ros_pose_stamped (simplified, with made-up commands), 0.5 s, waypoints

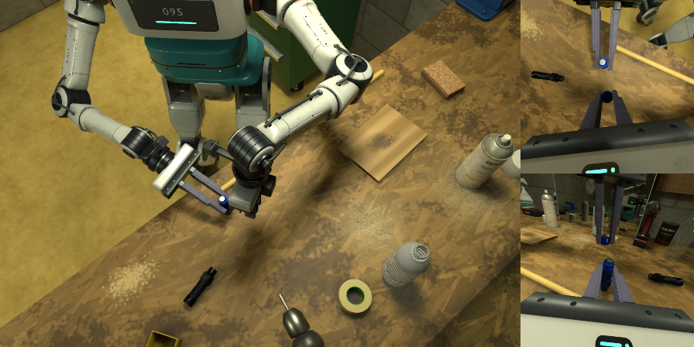R 532 152 57, 42 86 -29, 90 -44 0, 21. L 550 225 106, 2 -6 -100, -97 24 -4, 24. Camera 856 328 934, -42 -10 -90, -11 99 -6
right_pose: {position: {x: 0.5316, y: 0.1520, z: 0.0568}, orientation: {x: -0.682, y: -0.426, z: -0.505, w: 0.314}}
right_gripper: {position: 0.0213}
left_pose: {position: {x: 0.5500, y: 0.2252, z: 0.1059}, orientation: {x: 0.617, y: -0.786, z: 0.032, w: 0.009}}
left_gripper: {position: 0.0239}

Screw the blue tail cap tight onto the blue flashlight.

right_pose: {position: {x: 0.5317, y: 0.1520, z: 0.0565}, orientation: {x: -0.682, y: -0.426, z: -0.505, w: 0.314}}
right_gripper: {position: 0.0000}
left_pose: {position: {x: 0.5236, y: 0.1765, z: 0.1256}, orientation: {x: 0.804, y: -0.586, z: 0.083, w: 0.061}}
left_gripper: {position: 0.0000}
